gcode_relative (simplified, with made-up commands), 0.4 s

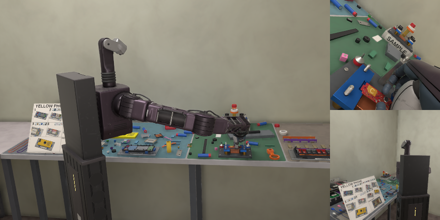R 580 -268 39, 7 15 -99, 69 71 16, 8, tips 13 21 91, 16 46 92, 5 37 57, -8 35 50, -18 34 45. Base. Camera -566 -1380 669, 53 81 -26, 82 -56 -5

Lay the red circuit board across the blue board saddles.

G91 G1 X0.4 Y0.0 Z-3.9 A0.0 B0.0 C-0.2 S4.2
